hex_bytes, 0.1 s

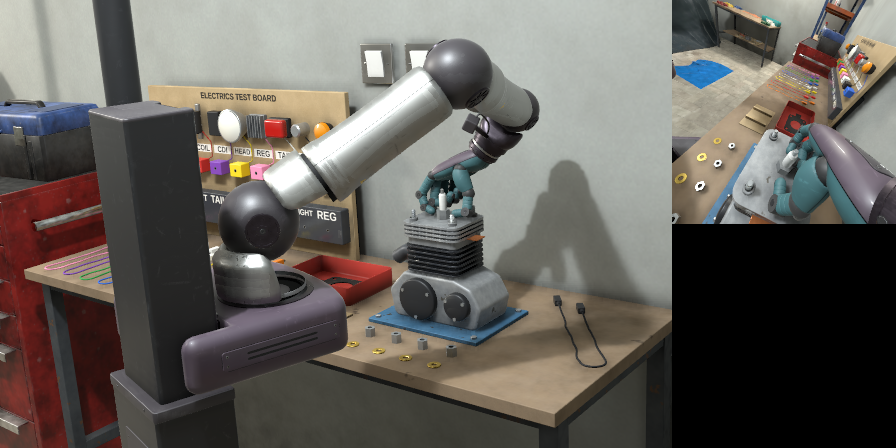R 162 457 1672, -19 96 -22, -77 -1 64, 22, tips 17 21 106, 17 73 108, 6 43 74, -10 41 65, -22 40 59. Base. Camera 1451, -2 26 97, 100 7 0

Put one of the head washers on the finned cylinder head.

825801786800800800C35800800800800800800800800800800800800800800800800800800
